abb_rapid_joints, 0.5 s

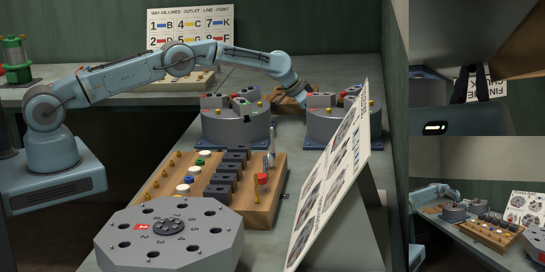R joints 8 73 -3 36 -17 45 3, 867 -143 14, 51 -18 -84, 34 94 0, 15. Torso joints 457. Base. Camera -163 -1643 622, 37 86 -35, 90 -42 -9
MoveAbsJ [7.8,73.1,-3.3,36.1,-16.6,45.3,3.0], vmax, fine, tool0;
g_MoveTo 14.8;
Set_torso [457.1];
Set_base [0.0,0.0,0.0];

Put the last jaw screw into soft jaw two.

MoveAbsJ [9.4,66.9,-1.3,41.1,-14.6,47.8,2.6], vmax, fine, tool0;
g_MoveTo 0.0;
Set_base [-0.1,-0.1,0.0];
